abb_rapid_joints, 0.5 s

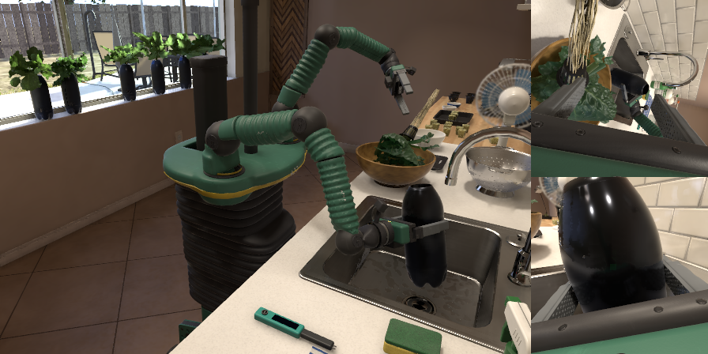R joints 3 66 -11 88 -63 -86 11, 663 -71 53, 55 84 -2, 80 -52 29, 102. L joints 45 23 -13 89 59 94 -43, 466 394 280, 54 -66 -52, 13 -54 83, 96. Torso joints 636. Base. Camera 785 -1121 588, -48 79 -39, 85 53 1
T_ROB_R: MoveAbsJ [3.0,66.2,-11.5,88.1,-63.3,-86.5,10.9], vmax, fine, tool0;
T_ROB_R: g_MoveTo 101.6;
T_ROB_L: MoveAbsJ [44.5,22.8,-13.3,89.5,59.5,94.1,-42.5], vmax, fine, tool0;
T_ROB_L: g_MoveTo 95.9;
Set_torso [636.2];
Set_base [0.0,0.0,0.0];

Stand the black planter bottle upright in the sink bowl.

T_ROB_R: MoveAbsJ [2.9,73.0,-9.3,76.8,-69.8,-87.0,30.4], vmax, fine, tool0;
T_ROB_R: g_MoveTo 92.5;
Set_base [0.0,0.1,0.0];
